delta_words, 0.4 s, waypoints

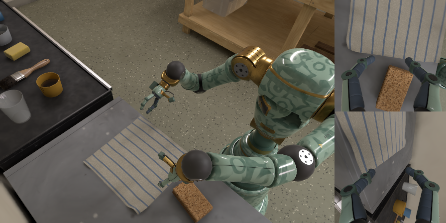R -49 664 536, -60 50 -63, -34 -87 -36, 42, tips 0 -27 97, 0 26 97. L 25 640 284, -34 91 26, 61 0 79, 42, tips 0 26 96, 0 -26 97. Camera 1651, 3 78 62, 100 -4 0

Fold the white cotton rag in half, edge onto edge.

R left 33 down 8 near 33 tipaway 21 cw 3 tipright 10 open 1t500501500i500500500 L right 1 down 16 away 7 tipnear 3 cw 1 tipright 3 open 1t500500500i500500500
